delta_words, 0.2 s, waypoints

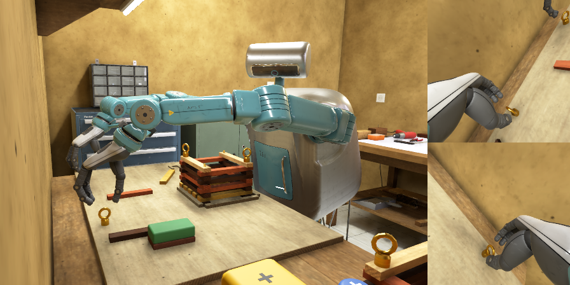R -422 271 1017, 0 100 0, -80 0 -60, 36, tips 15 22 124, 21 72 125, 4 72 125. L -252 256 692, 0 100 0, 99 0 13, 39, tips 15 -20 124, 21 -74 125, 4 -74 125. Base. Camera 338, 0 18 98, 100 -1 0

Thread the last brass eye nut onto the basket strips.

R right 1 down 22 tipaway 0 close 1t500500500i500500500m500500500 L right 0 open 1t500500500i500500500m500500500 B500500500
